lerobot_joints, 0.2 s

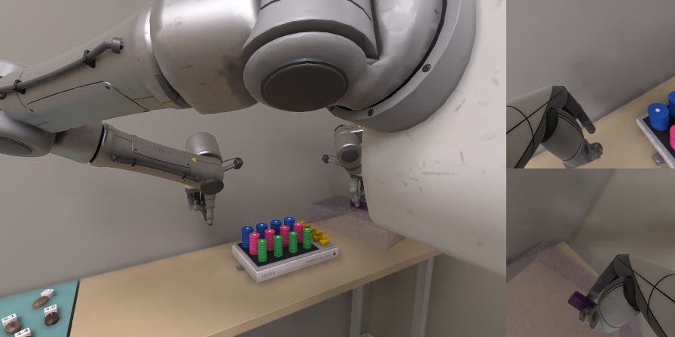R joints 60 60 -73 99 -130 100 -49, 570 -348 134, 0 0 -100, 20 -98 0, 1, tips 16 37 133, 18 62 135, 7 48 73, -11 44 64. L joints 64 60 -90 120 28 -62 100, 621 179 166, -1 -9 -100, -100 -4 1, 7, tips 16 -34 134, 17 -68 135, 7 -47 80, -11 -43 71. Torso joints 826. Base. Camera -109 379 466, 88 -42 -21, -43 -90 -2
{"right_j1.pos": 59.7, "right_j2.pos": 59.9, "right_j3.pos": -72.5, "right_j4.pos": 99.0, "right_j5.pos": -129.7, "right_j6.pos": 100.3, "right_j7.pos": -49.0, "right_grip.pos": 1, "right_thumb_x.pos": 16.4, "right_thumb_y.pos": 37.4, "right_thumb_z.pos": 133.5, "right_index_x.pos": 17.5, "right_index_y.pos": 62.0, "right_index_z.pos": 135.0, "right_middle_x.pos": 6.9, "right_middle_y.pos": 47.6, "right_middle_z.pos": 73.1, "right_ring_x.pos": -10.8, "right_ring_y.pos": 43.9, "right_ring_z.pos": 64.4, "left_j1.pos": 64.3, "left_j2.pos": 60.0, "left_j3.pos": -90.3, "left_j4.pos": 119.6, "left_j5.pos": 27.8, "left_j6.pos": -61.6, "left_j7.pos": 99.7, "left_grip.pos": 7, "left_thumb_x.pos": 15.8, "left_thumb_y.pos": -33.7, "left_thumb_z.pos": 133.8, "left_index_x.pos": 17.0, "left_index_y.pos": -67.5, "left_index_z.pos": 134.9, "left_middle_x.pos": 7.1, "left_middle_y.pos": -46.7, "left_middle_z.pos": 80.1, "left_ring_x.pos": -10.6, "left_ring_y.pos": -43.2, "left_ring_z.pos": 71.3, "t1.pos": 825.8, "forward.pos": 0.0, "left.pos": 0.0, "turn_left.pos": 0.0}

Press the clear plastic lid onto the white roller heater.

{"right_j1.pos": 63.2, "right_j2.pos": 64.0, "right_j3.pos": -72.5, "right_j4.pos": 105.5, "right_j5.pos": -129.2, "right_j6.pos": 98.7, "right_j7.pos": -56.4, "right_grip.pos": 1, "right_thumb_x.pos": 19.3, "right_thumb_y.pos": 66.9, "right_thumb_z.pos": 120.7, "right_index_x.pos": 22.9, "right_index_y.pos": 32.6, "right_index_z.pos": 120.4, "right_middle_x.pos": 6.9, "right_middle_y.pos": 47.6, "right_middle_z.pos": 70.9, "right_ring_x.pos": -10.8, "right_ring_y.pos": 44.8, "right_ring_z.pos": 61.4, "left_j1.pos": 64.3, "left_j2.pos": 60.0, "left_j3.pos": -90.3, "left_j4.pos": 119.6, "left_j5.pos": 27.8, "left_j6.pos": -61.6, "left_j7.pos": 99.7, "left_grip.pos": 7, "left_thumb_x.pos": 16.1, "left_thumb_y.pos": -33.6, "left_thumb_z.pos": 133.8, "left_index_x.pos": 16.9, "left_index_y.pos": -67.3, "left_index_z.pos": 134.9, "left_middle_x.pos": 7.0, "left_middle_y.pos": -46.7, "left_middle_z.pos": 80.2, "left_ring_x.pos": -10.6, "left_ring_y.pos": -43.2, "left_ring_z.pos": 71.4, "t1.pos": 825.8, "forward.pos": -0.1, "left.pos": 0.0, "turn_left.pos": 0.0}
